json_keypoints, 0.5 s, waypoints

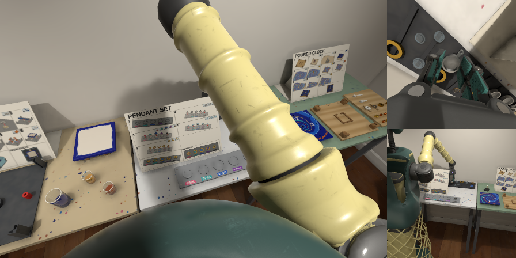R 822 -314 900, -1 0 -100, -42 91 1, 39. Base. Head -16 51. Camera 123 -21 1637, 60 -17 -78, -28 -96 0
{"arm": {"points": [822.4, -314.7, 1020.4, 834.2, -340.8, 900.2, 809.3, -287.7, 900.6]}, "base": [0.0, 0.0, 0.000], "head": [-0.282, 0.892]}

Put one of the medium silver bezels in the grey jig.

{"arm": {"points": [756.8, -409.8, 1050.5, 779.3, -422.2, 930.3, 732.5, -397.2, 930.7]}, "head": [-0.295, 0.889]}
